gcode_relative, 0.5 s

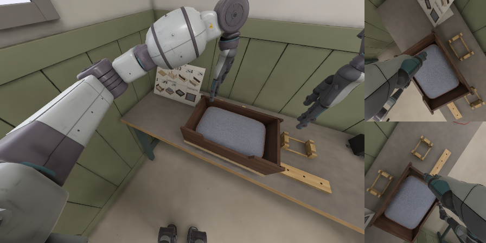R 518 -353 1227, 29 73 -62, -23 -57 -79, 35, tips 72 128 92, 38 177 119, 6 190 126. L 583 -193 1228, -29 -73 -62, -22 -57 79, 34, tips 72 -128 92, 37 -174 124, 7 -189 126. Base. Head 5 50. Camera 130 7 1525, 64 6 -77, 9 -100 0

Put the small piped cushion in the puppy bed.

T2 G91 G1 X0.0 Y0.0 Z0.0 A0.0 B0.0 C0.0 S33.2
T2 M100 (index) 0.4 0.7 -0.1
